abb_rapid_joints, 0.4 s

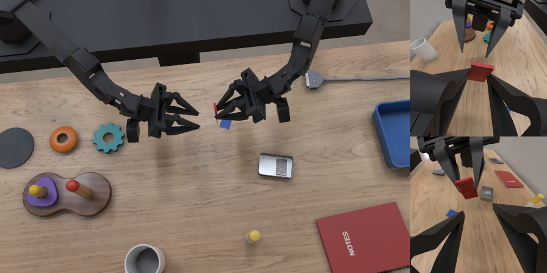R joints 42 37 78 78 30 59, 476 42 143, 23 86 -46, 91 -1 42, 44. L joints 28 21 101 75 41 47, 464 106 146, 18 -82 -54, -91 8 -41, 27. Camera 788 55 894, -34 1 -94, 11 99 -3
T_ROB_R: MoveAbsJ [42.3,37.0,78.0,78.1,29.6,59.0], vmax, fine, tool0;
T_ROB_R: g_MoveTo 44.0;
T_ROB_L: MoveAbsJ [28.2,21.4,101.1,75.3,41.5,47.4], vmax, fine, tool0;
T_ROB_L: g_MoveTo 26.8;

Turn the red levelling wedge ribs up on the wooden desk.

T_ROB_R: MoveAbsJ [43.0,38.4,76.1,77.0,29.0,60.8], vmax, fine, tool0;
T_ROB_L: MoveAbsJ [28.2,21.2,101.3,75.5,41.3,47.4], vmax, fine, tool0;
T_ROB_L: g_MoveTo 16.8;
